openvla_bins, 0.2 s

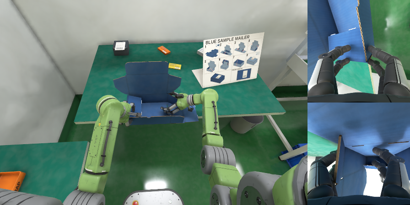R 75 8 854, -77 13 63, -30 79 -53, 70, tips 18 -44 146, 18 42 147, -18 43 146, -18 -44 146. L -132 63 752, 9 17 98, -20 97 -15, 40, tips 18 29 147, 18 -27 146, -18 -31 145, -18 28 146. Base. Camera 717, 0 -61 -80

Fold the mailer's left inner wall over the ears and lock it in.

128 128 128 128 128 128 143 128 128 128 128 128 128 128 128 128 128 128 128 128 132 132 128 128 128 77 128 128 128 128 128 128 128 128 128 128 128 128 128 128 128
